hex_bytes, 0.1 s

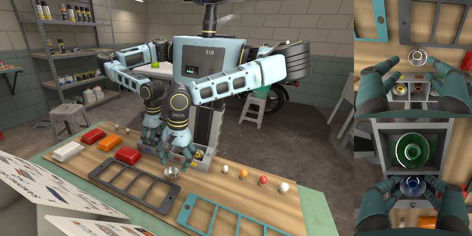R -82 417 581, 0 100 0, -38 0 -93, 43, tips 19 -30 131, 19 30 131, -19 30 131, -19 -30 131. L 11 378 417, 0 100 0, -92 0 38, 53, tips 19 35 131, 19 -34 131, -19 -34 131, -19 35 131. Base. Camera 464, 2 47 89, 100 -4 0

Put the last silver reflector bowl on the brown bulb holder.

80B80177A8008008009AA8008008008008008008008008008008008007FD83A86D80080080085F800800800800800800800800800800800800800800800
